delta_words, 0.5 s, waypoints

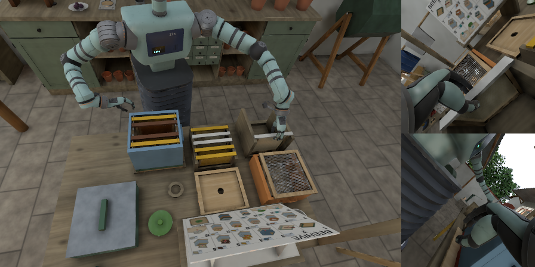R -316 817 704, 46 88 12, 85 -48 22, 30, tips 12 17 105, 18 60 105, 4 60 106. L 442 800 564, -1 100 0, -17 0 98, 26, tips 13 -20 105, 18 -59 105, 4 -58 105. Base. Camera 985, 7 82 57, 100 -8 0

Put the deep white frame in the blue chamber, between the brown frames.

R right 0 tipaway 0 open 1t500500500i499500500m500500500 L cw 1 close 10t500494500i500505500m500505500 B500500500
